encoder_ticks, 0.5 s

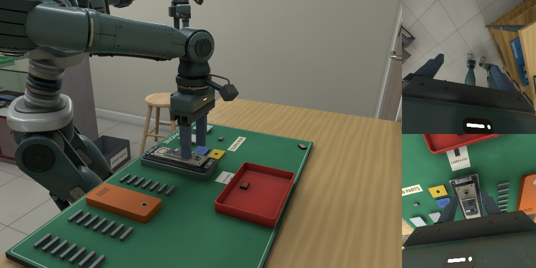R joints 80 107 -92 121 -94 79 -121, 268 -482 72, 0 -1 -100, -70 -71 1, 57. L joints 93 52 -79 103 -85 102 -128, 453 242 196, 0 0 -100, 0 -100 0, 110. Torso joints 401. Base. Camera 65 -1098 383, 31 86 -40, 94 -33 1
2964,3270,1003,3424,981,2950,667,57,3103,2638,1144,3222,1077,3208,592,110,401,0,0,2048

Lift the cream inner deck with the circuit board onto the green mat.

2943,3303,990,3511,963,2926,722,57,3103,2638,1144,3222,1077,3208,592,110,401,0,0,2048
